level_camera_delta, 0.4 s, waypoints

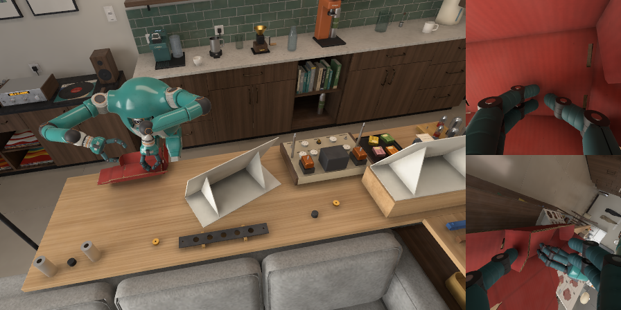R -650 905 1026, 83 55 2, 45 -71 54, 69, tips 0 -44 145, 12 42 147, -12 42 147. L -490 966 967, -14 98 -15, 99 15 4, 6, tips 0 10 142, 12 -13 145, -12 -14 146. Base. Camera 1854, -5 68 73, 100 7 0

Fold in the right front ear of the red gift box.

R544511510502501493499t500500500i500500500m500500500 L500508500501500500508t500506503i500498501m500499500 B500500500
